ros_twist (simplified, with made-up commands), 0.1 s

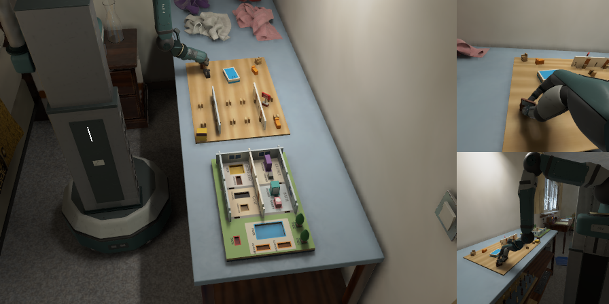R 178 -507 39, 50 -27 -82, -47 -88 0, 3, tips 15 34 125, 16 60 125, 7 43 74. Base. Camera -1518 -343 1214, 68 -12 -72, -16 -99 0

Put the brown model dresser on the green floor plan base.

twist: {linear: {x: 0.006, y: 0.001, z: -0.004}, angular: {x: 0.19, y: 0.43, z: 0.36}}
gripper: {position: 0.000}
thumb: {thumb_x: 0.000, thumb_y: 0.000, thumb_z: 0.000}
index: {index_x: 0.000, index_y: 0.000, index_z: 0.000}
middle: {middle_x: 0.000, middle_y: 0.000, middle_z: 0.000}
cmd_vel: {linear: {x: 0.000, y: 0.000}, angular: {z: 0.00}}
